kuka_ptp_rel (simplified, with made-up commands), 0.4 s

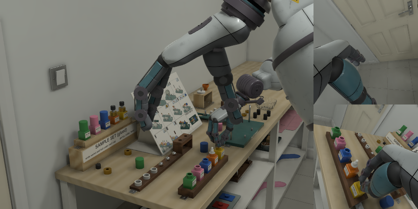R joints 93 103 -78 128 77 -34 17, 534 -462 93, 7 7 -100, 96 27 8, 0, tips 22 51 153, 35 70 155, 9 66 154. L joints 117 55 -35 99 70 -112 29, 699 398 518, 0 0 -100, -100 0 0, 119, tips 21 14 152, 30 -130 154, 6 -130 154. Torso joints 397. Base. Camera 731 994 733, 4 -95 -31, -100 -3 -3

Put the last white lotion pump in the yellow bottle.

R: GRIP(16.8)
R: SET_thumb({thumb_x -1.0, thumb_y -20.8, thumb_z 3.3})
R: SET_index({index_x 1.3, index_y 12.1, index_z 1.8})
R: SET_middle({middle_x 0.0, middle_y 13.8, middle_z 2.1})
